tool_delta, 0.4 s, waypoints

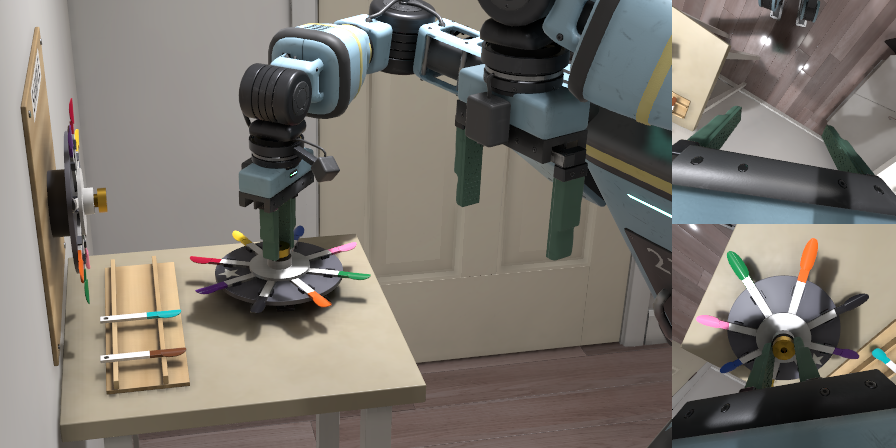R -73 668 1300, 0 100 0, -48 0 -88, 27. L 152 413 857, 0 100 0, 53 0 -85, 110. Base. Camera 735, 0 44 90, 100 0 0

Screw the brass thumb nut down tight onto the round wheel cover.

R500500499500500544474 L500500500 B500500500
